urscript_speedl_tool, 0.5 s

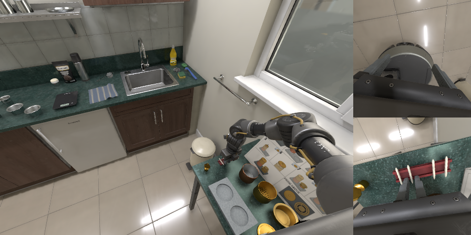R 309 799 450, 1 100 -3, 92 0 39, 16. L -297 1101 -185, 0 99 11, 0 -11 99, 110. Base. Camera 1623, 0 69 72, 100 0 0

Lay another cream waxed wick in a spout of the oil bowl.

speedl(in_tool([-0.004, 0.000, -0.016, 0.00, 0.00, 0.00]), a=5) # right
rq_move(255) # right
speedl(in_tool([0.000, 0.000, 0.000, 0.00, 0.00, 0.00]), a=5) # left
rq_move(0) # left
set_base([0.000, 0.000, 0.000])
